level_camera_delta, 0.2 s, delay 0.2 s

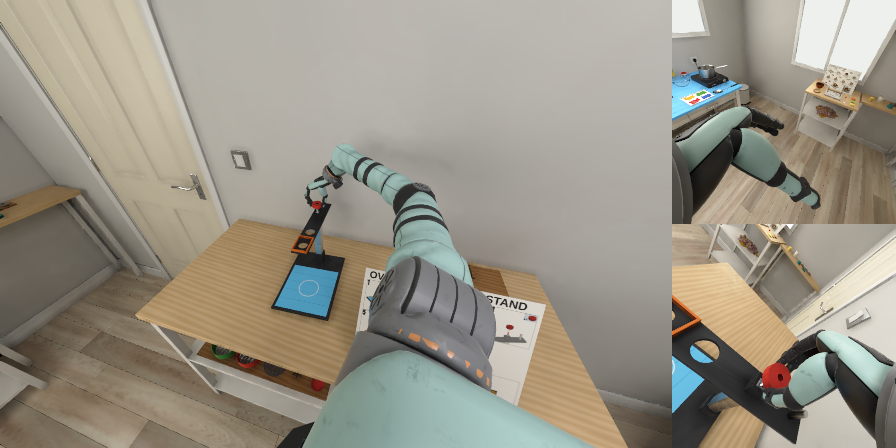R -69 431 688, -1 100 0, -96 -1 29, 30, tips 13 17 104, 17 59 105, 3 59 106. L -532 124 -129, -36 65 67, 82 -13 56, 81, tips 13 10 103, 18 -89 104, 3 -89 105. Base. Head -60 37. Camera 726, 0 60 80, 100 0 0

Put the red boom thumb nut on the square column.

R500507500500500499485t501509498i500494499m501496499 L500500500500500500500 B500500500
